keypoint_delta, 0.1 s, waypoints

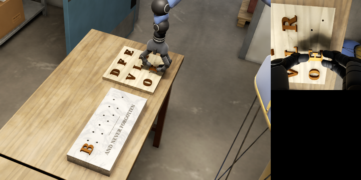R 191 1149 1397, -1 100 0, 94 1 -35, 35, tips 0 -30 159, 15 27 161, -15 27 160. Base. Camera 1182, 5 69 73, 100 -8 0

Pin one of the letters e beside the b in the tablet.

R500494500514500495486500505t500509496i500493498m500493498 B500500500
